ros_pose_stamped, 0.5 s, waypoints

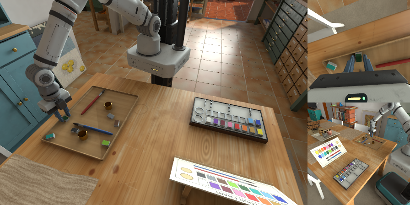R 675 -65 27, 1 0 -100, -100 -3 -1, 26. Camera 866 519 574, -62 -36 -70, -52 86 1
pose: {position: {x: 0.6749, y: -0.0653, z: 0.0265}, orientation: {x: -0.716, y: 0.698, z: -0.003, w: 0.004}}
gripper: {position: 0.0264}

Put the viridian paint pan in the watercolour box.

pose: {position: {x: 0.6747, y: -0.0655, z: 0.0226}, orientation: {x: -0.716, y: 0.698, z: -0.003, w: 0.003}}
